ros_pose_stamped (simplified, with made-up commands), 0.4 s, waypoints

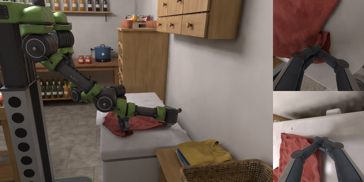R 748 -101 894, 32 53 -79, 19 -85 -49, 0, tips 0 1 144, 12 -3 145, -12 6 147. L 458 -136 892, 2 19 -98, 44 -89 -16, 0, tips 0 5 144, 12 -3 147, -12 -2 147. Base. Camera 374 -1168 1484, 14 94 -32, 99 -15 1
right_pose: {position: {x: 0.7481, y: -0.1008, z: 0.8942}, orientation: {x: -0.945, y: -0.046, z: -0.182, w: 0.269}}
right_gripper: {position: 0.0000}
right_thumb: {thumb_x: 0.0000, thumb_y: 0.0007, thumb_z: 0.1441}
right_index: {index_x: 0.0115, index_y: -0.0026, index_z: 0.1455}
right_middle: {middle_x: -0.0115, middle_y: 0.0060, middle_z: 0.1468}
left_pose: {position: {x: 0.4579, y: -0.1356, z: 0.8918}, orientation: {x: -0.970, y: -0.222, z: -0.032, w: 0.090}}
left_gripper: {position: 0.0000}
left_thumb: {thumb_x: 0.0000, thumb_y: 0.0050, thumb_z: 0.1444}
left_index: {index_x: 0.0115, index_y: -0.0025, index_z: 0.1469}
left_middle: {middle_x: -0.0115, middle_y: -0.0015, middle_z: 0.1467}
base: {forward: 0.0000, left: 0.0000, turn_left: 0.000}

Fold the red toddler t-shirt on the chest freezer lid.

right_pose: {position: {x: 0.7482, y: -0.0933, z: 0.9020}, orientation: {x: -0.954, y: -0.039, z: -0.183, w: 0.235}}
right_thumb: {thumb_x: 0.0000, thumb_y: 0.0258, thumb_z: 0.1267}
right_index: {index_x: 0.0115, index_y: -0.0218, index_z: 0.1333}
right_middle: {middle_x: -0.0115, middle_y: -0.0171, middle_z: 0.1345}
left_pose: {position: {x: 0.4563, y: -0.1127, z: 0.9177}, orientation: {x: -0.980, y: -0.185, z: -0.053, w: 0.056}}
left_thumb: {thumb_x: 0.0000, thumb_y: -0.0213, thumb_z: 0.1271}
left_index: {index_x: 0.0115, index_y: 0.0195, index_z: 0.1343}
left_middle: {middle_x: -0.0115, middle_y: 0.0214, middle_z: 0.1330}
base: {forward: 0.0000, left: -0.0001, turn_left: 0.000}
